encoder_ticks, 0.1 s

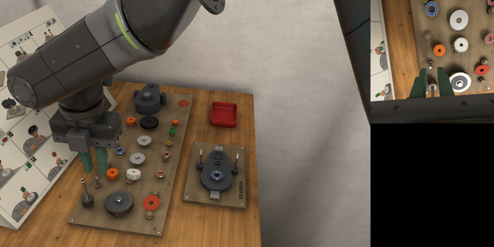R joints -33 49 74 0 57 75, 573 256 60, 0 -1 -100, -67 -75 1, 18. Torso joints 495. Camera 128 360 498, 65 -45 -61, -56 -83 2
1671,2610,2888,2044,2696,2903,18,495

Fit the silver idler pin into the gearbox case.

1670,2621,2884,2045,2686,2904,18,495
